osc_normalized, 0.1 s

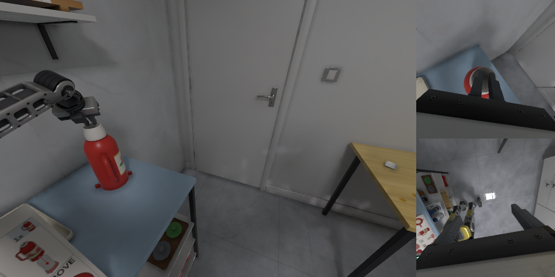R 345 -397 529, 0 0 -100, 0 -100 0, 110. L 523 606 312, 50 40 -77, 64 -77 1, 14. Base. Head 16 31. Camera 126 25 565, 82 24 -52, 28 -96 0

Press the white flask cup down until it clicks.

[0.000, 0.000, 0.000, 0.000, 0.000, 0.000, -1.00, 0.000, 0.000, -0.016, 0.000, 0.000, 0.000, 0.75, 0.000, 0.000, 0.000, 0.000, 0.000]
